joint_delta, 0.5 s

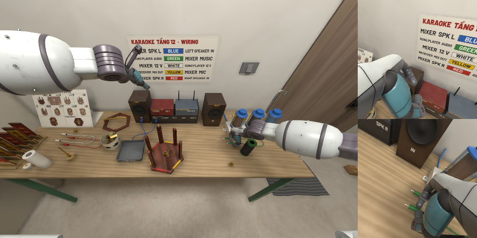R joints 77 68 -101 105 48 -43 60, 592 -373 32, -17 7 -98, 98 -2 -18, 0, tips 24 43 133, 27 69 136, 8 54 88. L joints 118 57 -108 125 49 -69 131, 678 175 432, 36 -44 -82, -76 -65 1, 15, tips 24 -33 133, 26 -83 135, 9 -55 93. Torso joints 560. Base. Head 0 45. Camera 122 0 743, 71 0 -71, 0 -100 0

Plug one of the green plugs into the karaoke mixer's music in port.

R561557545589536444497500t501510496i502490495m500500497 L499500499500500501500500t500500499i500500500m500500500 B500500500 E500500
